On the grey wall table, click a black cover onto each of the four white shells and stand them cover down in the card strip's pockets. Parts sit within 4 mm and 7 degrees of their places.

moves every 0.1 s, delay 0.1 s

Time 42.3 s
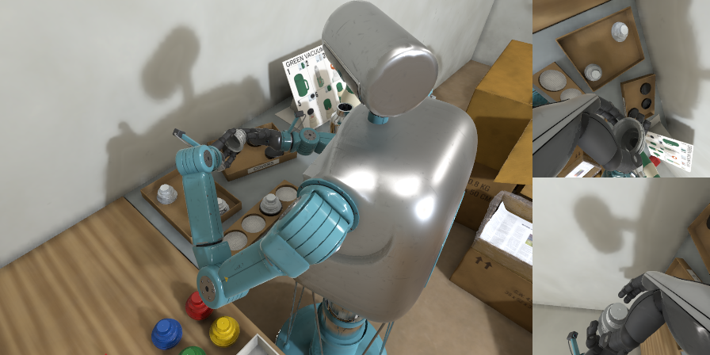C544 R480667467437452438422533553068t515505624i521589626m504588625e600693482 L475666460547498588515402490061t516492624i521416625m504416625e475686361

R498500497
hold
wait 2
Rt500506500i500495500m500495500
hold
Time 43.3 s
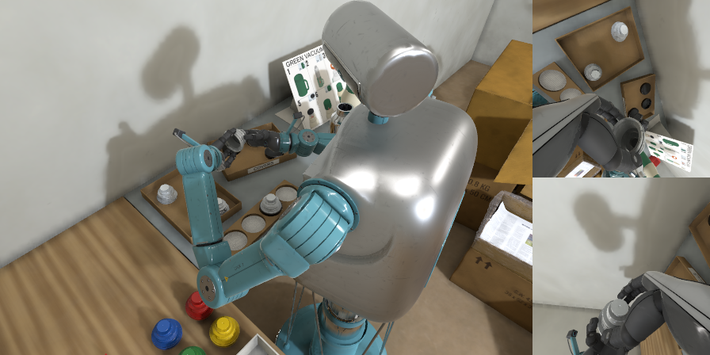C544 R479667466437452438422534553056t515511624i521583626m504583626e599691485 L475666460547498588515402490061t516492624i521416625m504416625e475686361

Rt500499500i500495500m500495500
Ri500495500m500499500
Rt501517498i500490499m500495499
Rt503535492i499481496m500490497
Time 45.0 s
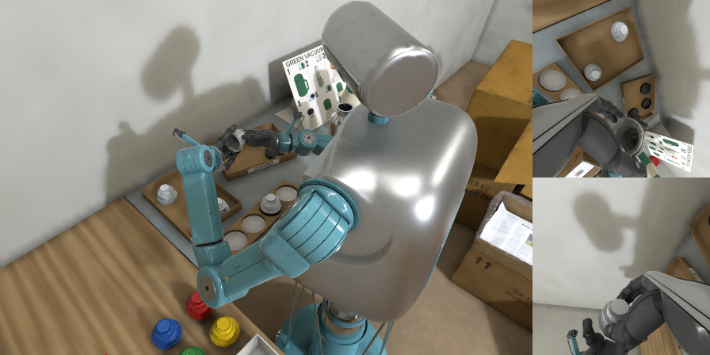C544 R479667466437452438422534553043t516518624i521576625m504576625e599694480 L475666460547498588515402490086t515504624i521403625m504403626e475687361

R499500500500500499500 L496500495
R499500499501502497500 L493500489
R498499498502503495500 L490500484
R497498497503505492500 L486500479499500498500
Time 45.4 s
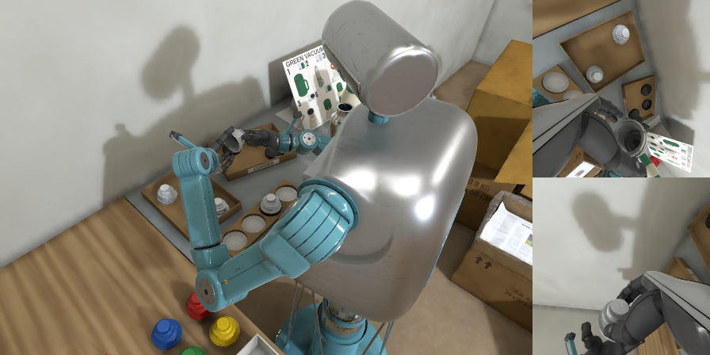C544 R478667466435455439424535555043t516518624i521576625m504576625e598696473 L472666457547498588515402490086t515504624i521403625m504403626e474686359

R496499497503508488500e485512448 L483500475498501497500
R495500499504510485500e483508454 L482500473497502496500
R495499500505511484500e482504468 L481500473497502496500
R494499500505511484500e481502480 L481500473497502496500
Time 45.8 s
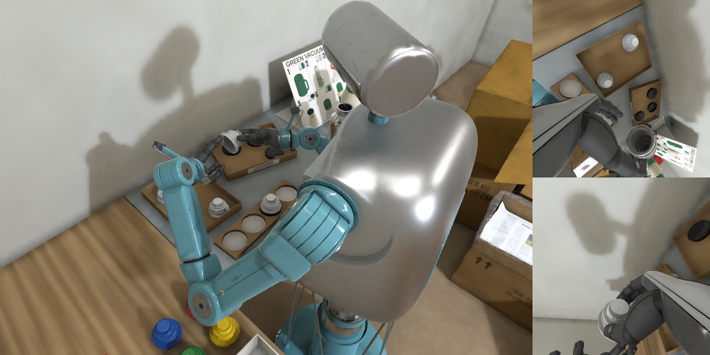C544 R476667465421471445439545565043t516518624i521576625m504576625e593701456 L465666446549499587510401493086t515504624i521403625m504403626e472685352

R494498499504511485500e479501488 L481500472497502495500
R494498498504511485500e478500495 L482500473497501495500
R494498497505510485500e475499502 L484500475497501496500
R493498498505510485500e472498508 L487499481497501497500
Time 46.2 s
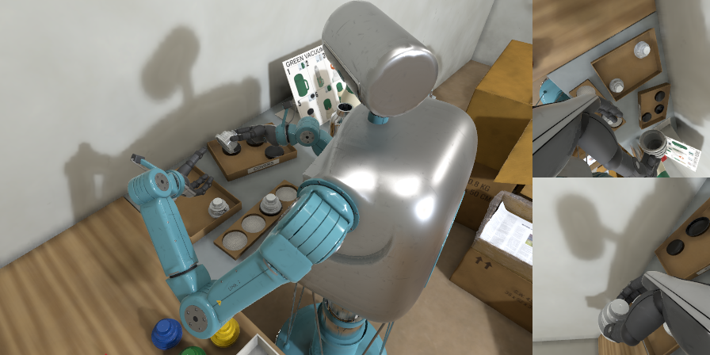C544 R473667465409494458461553576043t516518624i521576625m504576625e584701450 L457666434550499587503400497086t515504624i521403625m504403626e469683344

R493498498505510485500e469496513 L491500488498501498500
R494500500504510484500e468494518 L495500494
R495502504504510484500e467492523
R497505510505510484500e470490528
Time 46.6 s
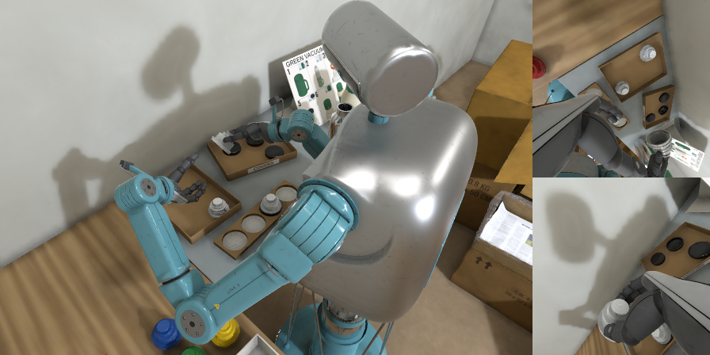C544 R471668465405517472485554583043t516518624i521576625m504576625e572700455 L454666429551500586501400500086t515504624i521403625m504403626e468681341

R499508517505510484500e475488532
R501511522504510485500e479487533 L500500500
R502513525504510485500e482488524
R502514526504510484500e484490514
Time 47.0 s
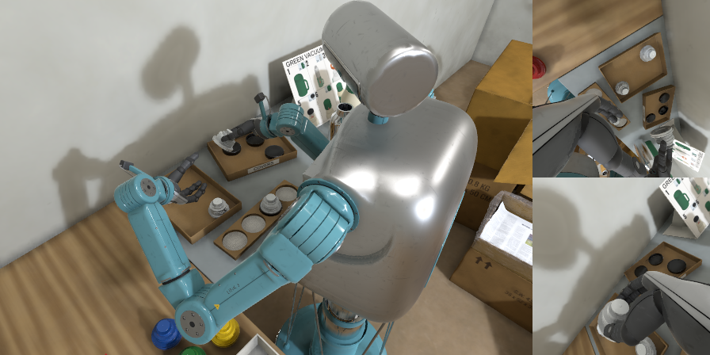C544 R471673474409539489510548587043t516518624i521576625m504576625e561695468 L454666429551500586501400500086t515504624i521403625m504403626e468681341

R502513526505510484500
R502513527505510484500
R501514527504510484500
R501514526504511485500e486492502
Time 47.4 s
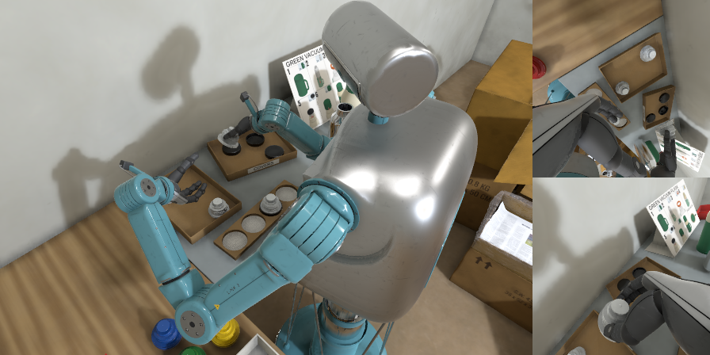C544 R472679486420560505533537587043t516518624i521576625m504576625e554691473 L454666429551500586501400500086t515504624i521403625m504403626e468681341

R501514526505511485500e485496489
R501514527505510485500e485497481
R501515526504510484500e484495484
R501515526504510484500e485492491
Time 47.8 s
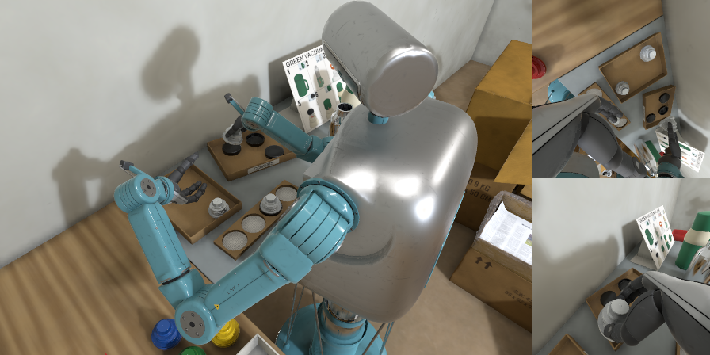C544 R473686498438576520553522582043t516518624i521576625m504576625e548688469 L454666429551500586501400500086t515504624i521403625m504403626e468681341

R502515527505510485500e485491497
R503516529504509487500e491491508
R506517532503507490500e498492520
R510519538503505493500e507496524
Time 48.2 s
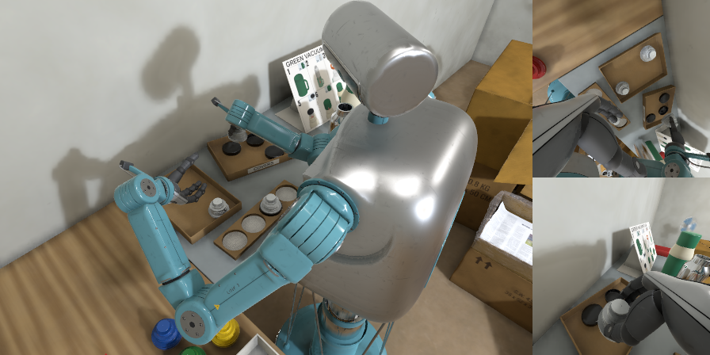C544 R475693510459585532567505574043t516518624i521576625m504576625e542685469 L454666429551500586501400500086t515504624i521403625m504403626e468681341

R514521542e515501524
R517522544500501499500e520503524
R518522544e521503522
R517523543
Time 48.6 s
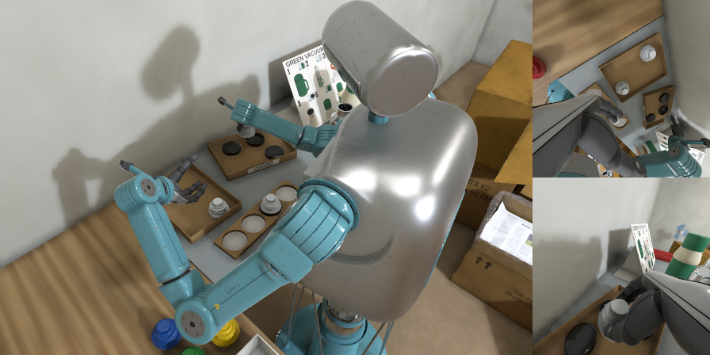C544 R482702529464587535570500572043t516518624i521576625m504576625e547684479 L454666429551500586501400500086t515504624i521403625m504403626e468681341

R515525540
R512525531
R508524522
R504519513
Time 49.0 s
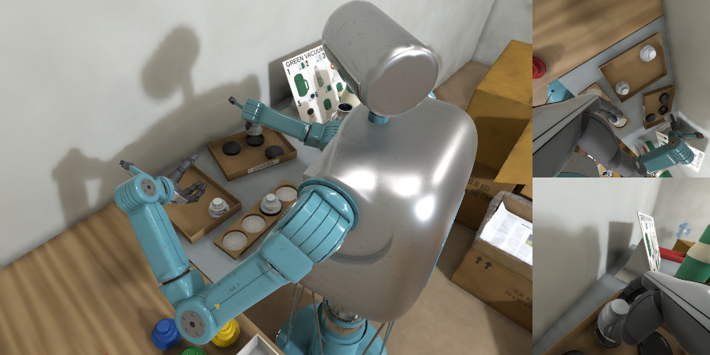C544 R487713544464587535570500572043t516518624i521576625m504576625e554685485 L454666429551500586501400500086t515504624i521403625m504403626e468681341

R501511506
R500505501t503544483m500483495
R500501500
hold
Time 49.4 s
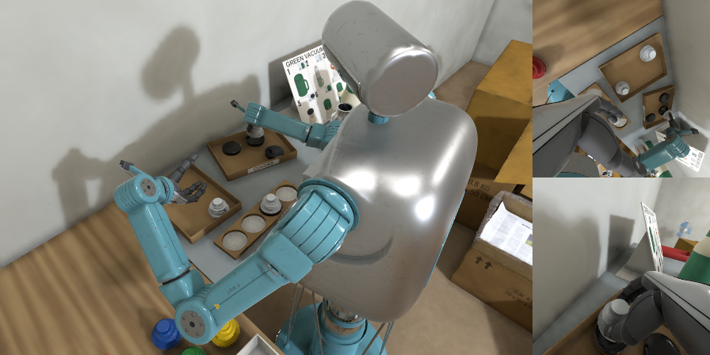C544 R488718546464587535570500572043t515518624i521576625m504576625e555685485 L454666429551500586501400500086t515504624i521403625m504403626e468681341

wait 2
R499502500
R499505500501500500500
R498510501
R499514501
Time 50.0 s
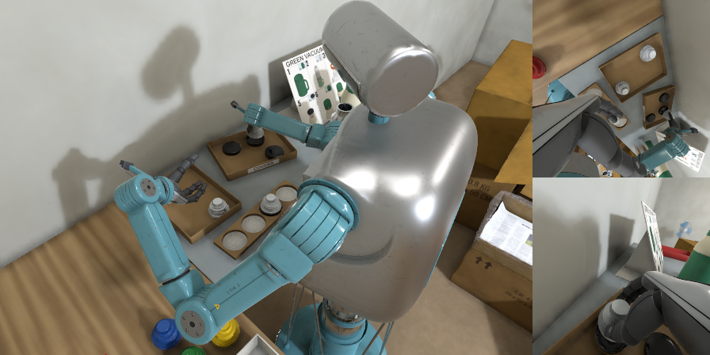C544 R488718546464586535570500572043t515518624i521576625m504576625e555685485 L454666429551500586501400500086t515504624i521403625m504403626e468681341

R499516500t503541485i500472491m501484496
R500516500t502535490i500476494m501487497
R500514500t502532491i499479495m501488497
R500512500i498481495m500487497
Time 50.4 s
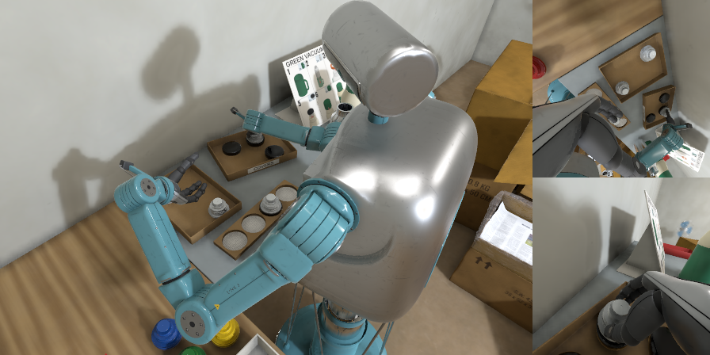C544 R487725547464586536570499572042t514518624i523574625m504577625e554685484 L454666429551500586501400500086t515504624i521403625m504403626e468681341

R500513499t503534490i498479495m500486497
R501516499t503538487i498476493m501484496
R501517499t504542484i497473491m501483495
R501516499t504544483i497471491
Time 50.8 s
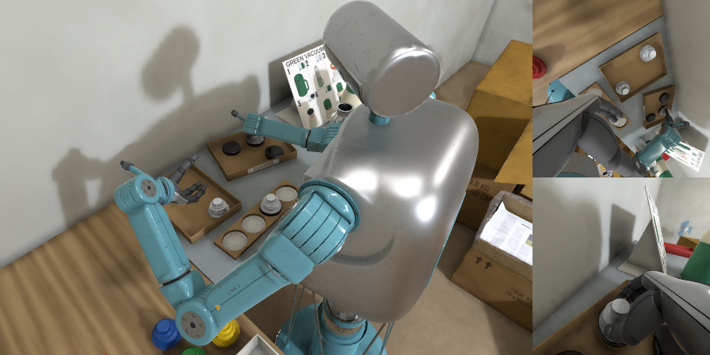C544 R487727547463585537570499572043t516518624i523575625m503577625e554685483 L454666429551500586501400500086t515504624i521403625m504403626e468681341

R501516499
Ri497472491
hold
hold
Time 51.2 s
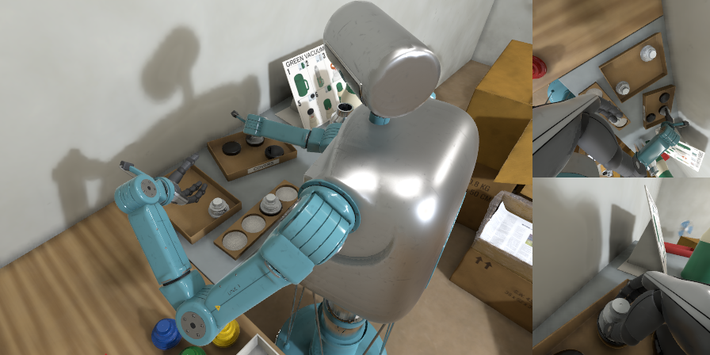C544 R487727547463585537569499572041t517519624i523574625m504576624e554686483 L454666429551500586501400500086t515504624i521403625m504403626e468681341

R501514499
R501511499
R501502499e501499503
R501492499
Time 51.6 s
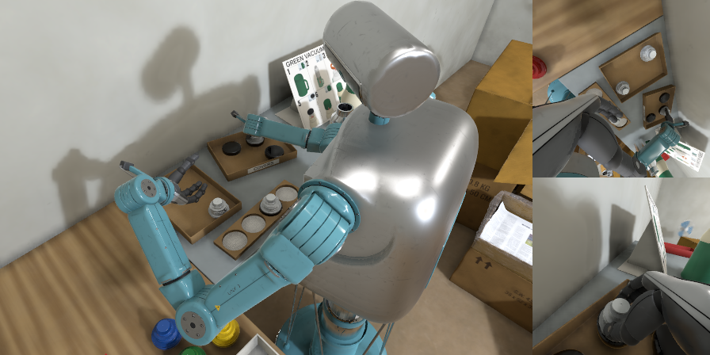C544 R487727547463585537569499572041t517519624i522574625m503576624e554686483 L454666429551500586501400500086t515504624i521403625m504403626e468681341

R501477499
R501464499500499500500t503541485i499473492
R502465496500497500500t502534489i499478494m502487497
R504472492500494500500t502532491i499480495m502488497
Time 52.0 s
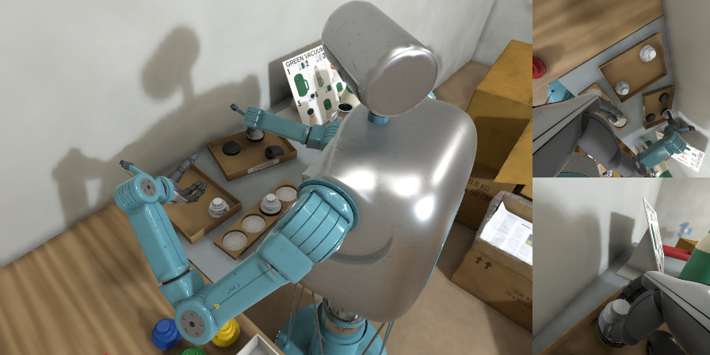C544 R488718546464586535569499572042t517518624i522574625m503576625e555685485 L454666429551500586501400500086t515504624i521403625m504403626e468681341

R507482485500489500500t502536489i498477494m501486497
R510491479500485500500t502534490i498479495m501487497e529511502
R511496475500483500500t503539487i498476493m501485496e534511502
R511498474500481499500t504543484i498473491m501484495
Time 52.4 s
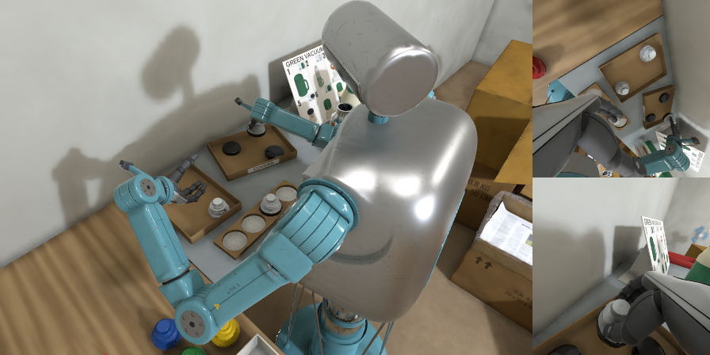C544 R490710540459586530557499582043t516518624i522574625m503577625e563688486 L454666429551500586501400500086t515504624i521403625m504403626e468681341

R511499473500481499500t504545483i498471491m501483495
R511499474500481500500
R511499474500481500500
R511499474500481500500
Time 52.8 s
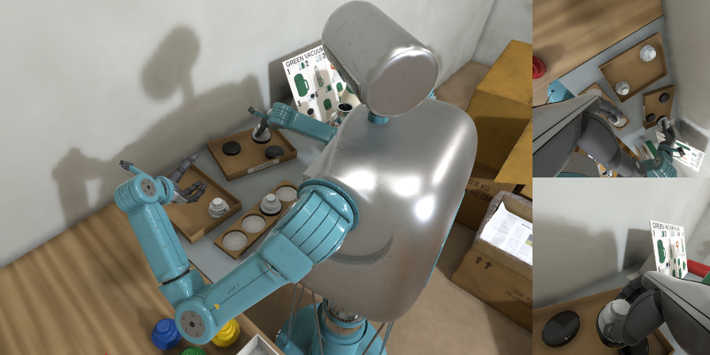C544 R495709528453586518533499595042t517518624i523574625m503576625e578692486 L454666429551500586501400500086t515504624i521403625m504403626e468681341

R511499474499481500500
R511499474499482500500e532495506
R511499474500482500500t504542485i497474492
R511499474500481500500t503538487i498477493m501485496
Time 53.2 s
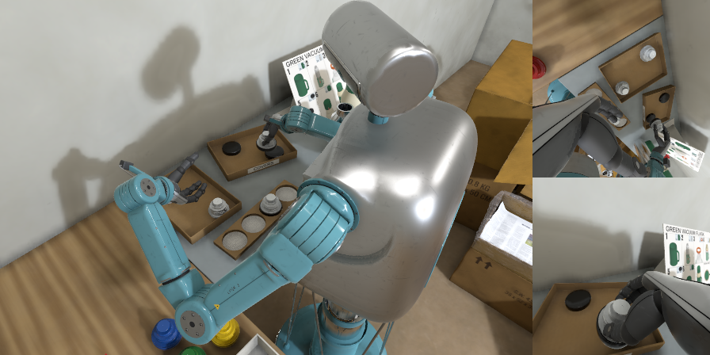C544 R499708516450586504505499600042t517518624i523574625m503576625e592691487 L454666429551500586501400500086t515504624i521403625m504403626e468681341

R511499475499481500500t503533490i498479495m501487497
R510499475499481500500t503536488i499477494m502486496
R510499474500481500500t502535489i498479494m502487496
R510499474500481500500t502532491i498480495m502488497
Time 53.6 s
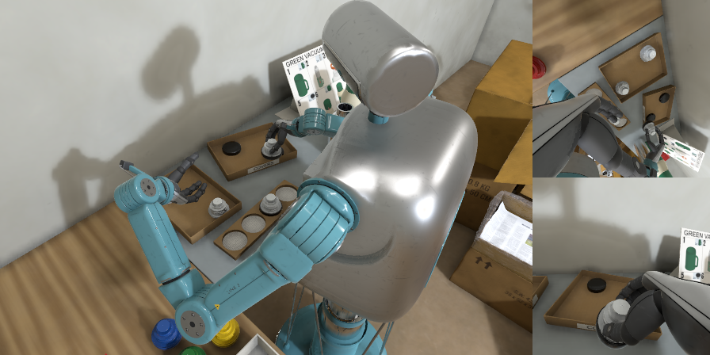C544 R504708505451586489477499597042t517518624i522575625m503576625e604687490 L454666429551500586501400500086t515504624i521403625m504403626e468681341

R510498474500481500500
R510498474499481500500t502537488i499477493m501486496
R510499474499481500500t503541485i499474492m501485495e517481514
R510499474500482500500t503545483i499471491m501483495e515480515
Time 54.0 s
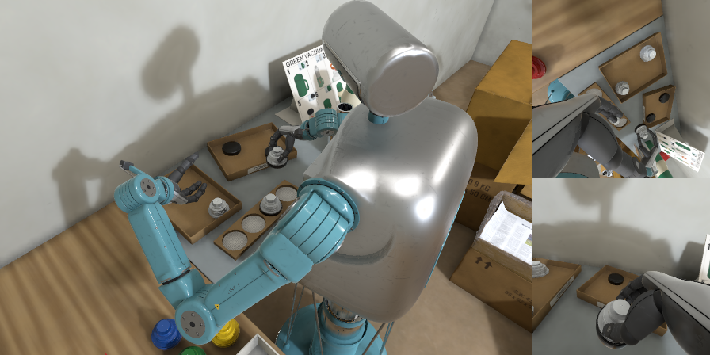C544 R508707493456586476451499587043t517518624i522575625m503576625e613681493 L454666429551500586501400500086t515504624i521403625m504403626e468681341

R510499474500482500500t503542484i498474492m501484495e512481513
R510501475499482500500t502538487i498477493m501486496
R509509477499485500500t501532491i498481495m501488497
R507515481500489500500i498480495
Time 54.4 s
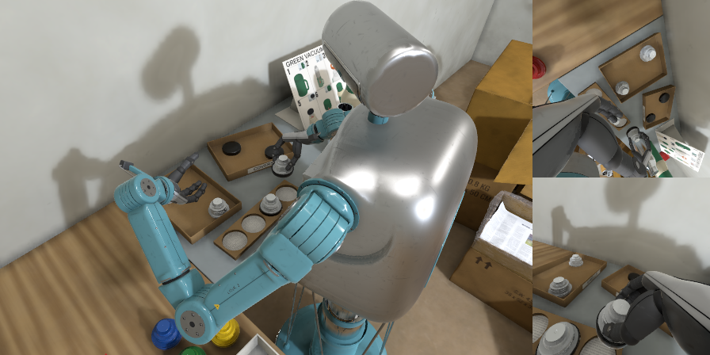C544 R513707481464586465429499571042t518518624i522574625m503576625e619673499 L454666429551500586501400500086t515504624i521403625m504403626e468681341

R505521486500493500500
R503523491
R502517494
R501509497
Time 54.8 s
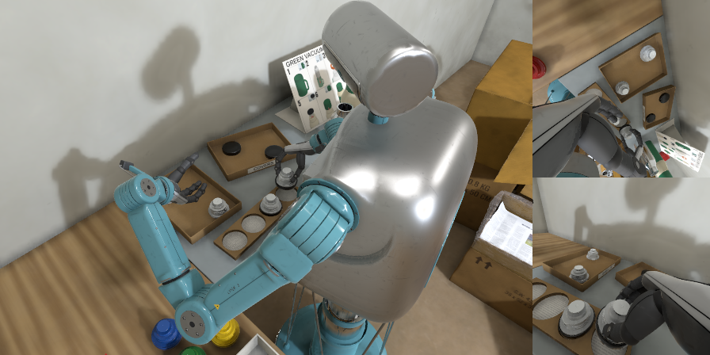C544 R515715474468586461422499562043t517517624i521574625m503576625e621674497 L454666429551500586501400500086t515504624i521403625m504403626e468681341

R501504499
hold
hold
hold
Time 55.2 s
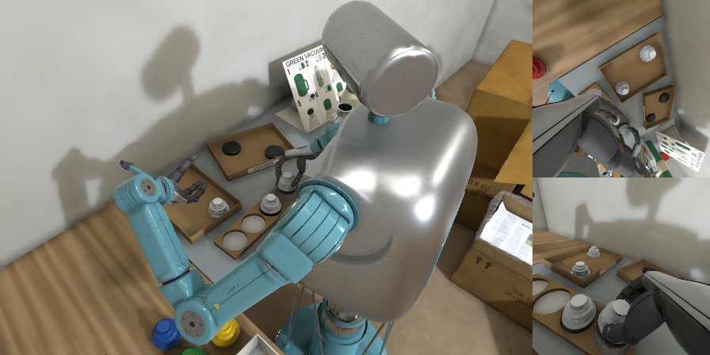C544 R516718474468586461422499562043t517517624i521574625m503576625e622675495 L454666429551500586501400500086t515504624i521403625m504403626e468681341

hold
R500501500501500499500
R500502499502500499500
R499505498502500499500
R500509498503500499500
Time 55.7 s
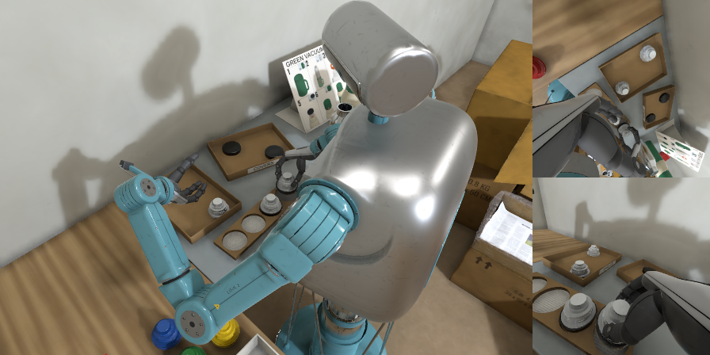C544 R516718474469587463422499562043t517517624i521574625m503576625e622675495 L454666429551500586501400500086t515504624i521403625m504403626e468681341

R500512500
R500514500
R500513500
R500511499
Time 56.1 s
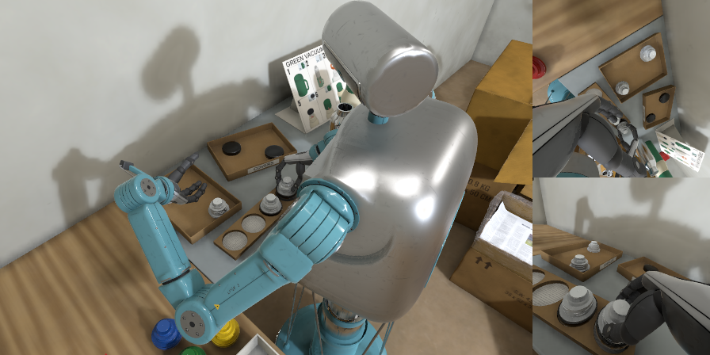C544 R516724473469588465422498562043t517517624i521574625m503576625e621678492 L454666429551500586501400500086t515504624i521403625m504403626e468681341

R500507500
R500504500
hold
hold
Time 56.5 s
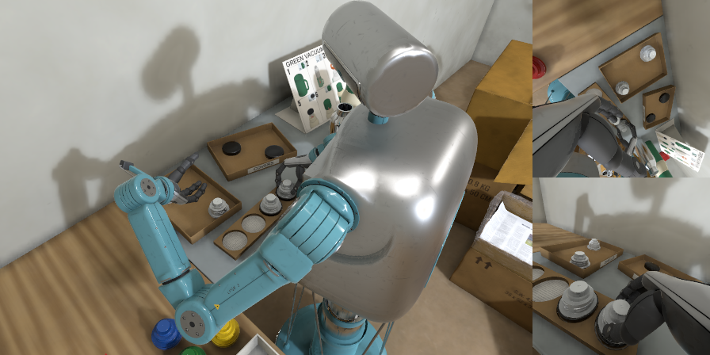C544 R516726473469588465422498562043t517517624i521574625m503576625e621679491 L454666429551500586501400500086t515504624i521403625m504403626e468681341

Rt500527493i499484496m501490497
Rt500509499i500495499m500497499
Rt500499500i500501500m500501500
Rt500499500i500501500m500501500
Rt500499500i500501500m500501500
Rt500499500i500501500m500502500
R500500500t500495500i499505500m500505500
R500498500t498490499i499512500m501512500
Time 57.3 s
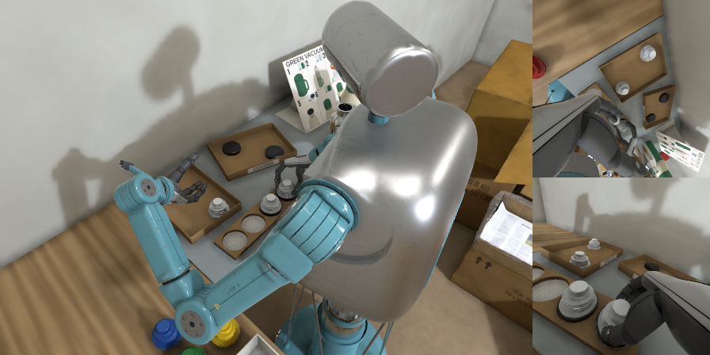C544 R516727473469588465422498562050t518513625i522578625m503579625e621679491 L454666429551500586501400500086t515504624i521403625m504403626e468681341

R500490500t498486500i499517500m501515500
R500482501t498485500i500517500m501516500
R500474503500502499500t499490500i500509500m500509500
R499471505500504498500t500496500m500503500
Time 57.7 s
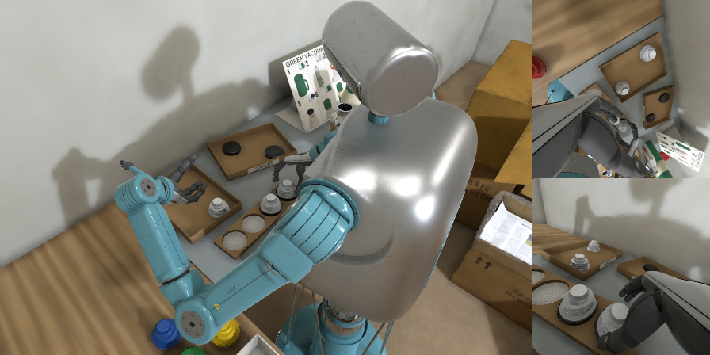C544 R516723473469588465422498562080t516500625i521595626m504595625e621678492 L454666429551500586501400500086t515504624i521403625m504403626e468681341

R498477511501509497500
R498487516501513495500e489507500
R497495520501516494500e485511497
R497499522501518494500
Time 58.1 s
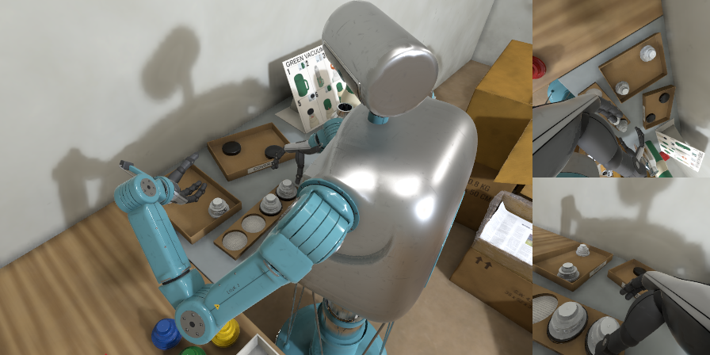C544 R515713478469590469430501572087t515495624i521598626m504598625e618678494 L454666429551500586501400500086t515504624i521403625m504403626e468681341

R497500523502519494500
R497500523502518493500
R496500523501518493500
R496500523501519493500
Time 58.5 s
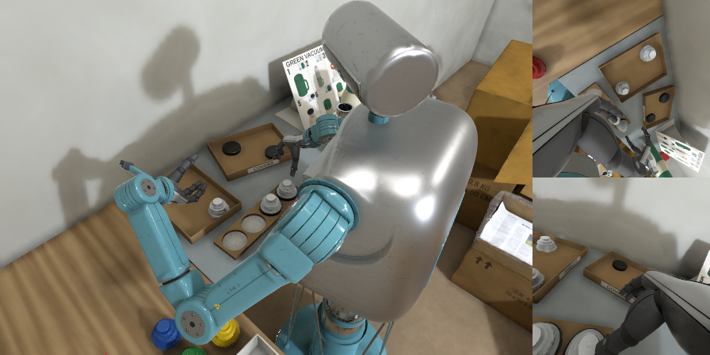C544 R514713488471593479452505588087t516495624i521598626m504598625e610684491 L454666429551500586501400500086t515504624i521403625m504403626e468681341

R496500523502519494500
R497500522502518494500
R497501522501518493500
R496501523501518493500e470504502
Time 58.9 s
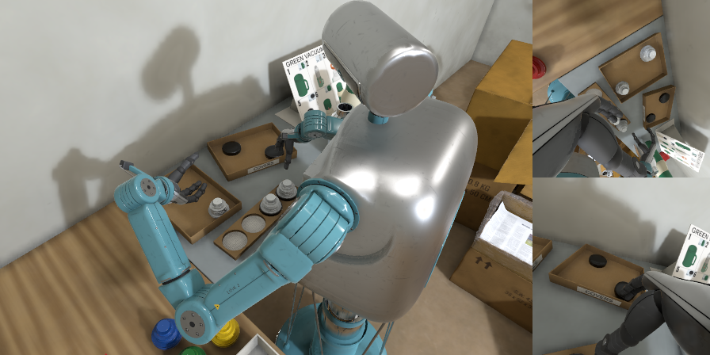C544 R513713498475596488479507597087t516495624i521598626m504598625e599689489 L454666429551500586501400500086t515504624i521403625m504403626e468681341

R496500524502519493500e470502503
R496500523502519493500e471500501
R496500523502518494500e471499500
R495499524502518494500e466509480
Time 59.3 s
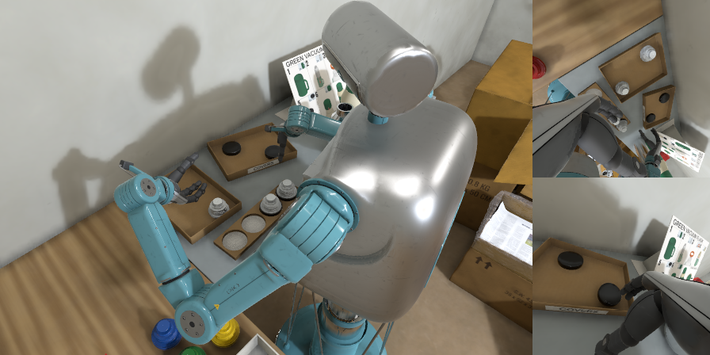C544 R512714509483598495507506600087t516495624i521598626m504598625e587690489 L454666429551500586501400500086t515504624i521403625m504403626e468681341

R496501524502518494500e460516462
R497504522501517494500e462510466
R498507520501513495500e474501485
R498509519501508496500
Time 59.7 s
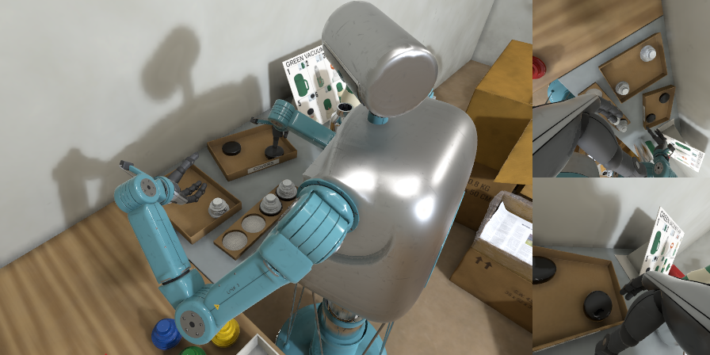C544 R510714519491600500533503594087t516496624i521598626m504598625e571694479 L454666429551500586501400500086t515504624i521403625m504403626e468681341

R499508514501505498500
R499506507
R499502502501500500500
hold
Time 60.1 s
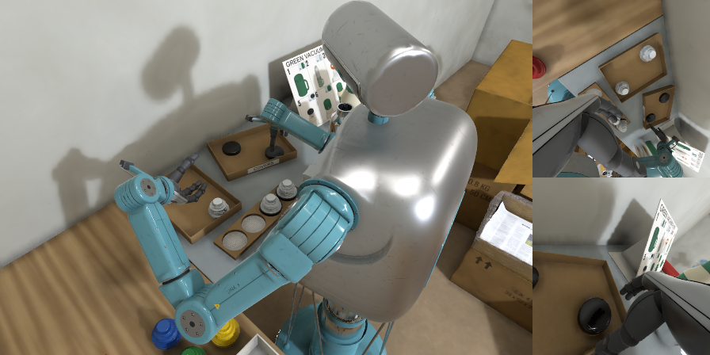C544 R510717525495600501541501591087t516496624i521598626m504598625e567693479 L454666429551500586501400500086t515504624i521403625m504403626e468681341

hold
hold
hold
R499502502
R496505504
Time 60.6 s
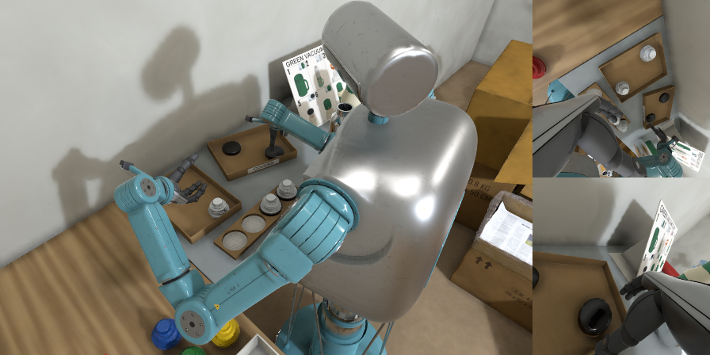C544 R510717525495600502541500591087t516496624i521598626m504598625e567693479 L454666429551500586501400500086t515504624i521403625m504403626e468681341

R493510507
R491515509
R493521507
R496525504
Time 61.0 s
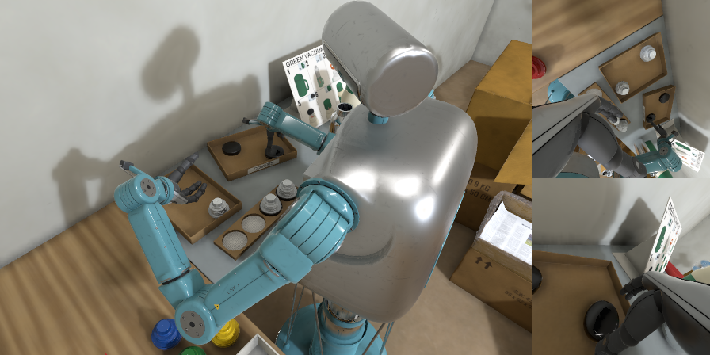C544 R507723528496600502541500591087t516496624i521598626m504598625e565693479 L454666429551500586501400500086t515504624i521403625m504403626e468681341

R498524502
R499519501
R500512500
R501507499
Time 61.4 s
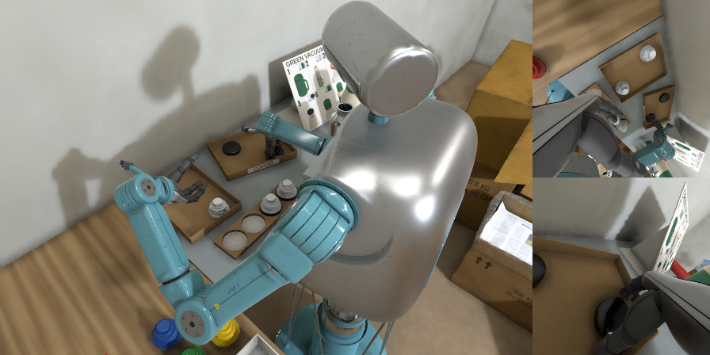C544 R506732529496600502541500591087t516496624i521598626m504598625e565693477 L454666429551500586501400500086t515504624i521403625m504403626e468681341

hold
R500501500
hold
hold
Rt500502500i500498500m500497500 L501500502i500499500
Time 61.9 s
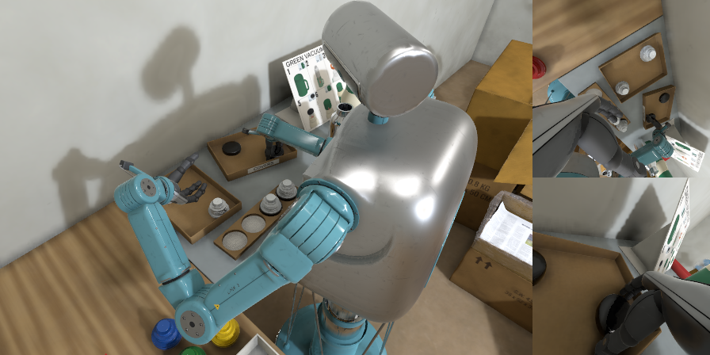C544 R506733529495600502541500591087t516496624i521598626m504598625e565693477 L454666429551500586501400500086t515504624i521403625m504403626e468681341

Rt500505500i500496500m500495500 L503500504
Ri500496500 L507500510
Rt499504500i500496500m500495500 L511500517
Rt499504500i500496500m500495500 L515500523
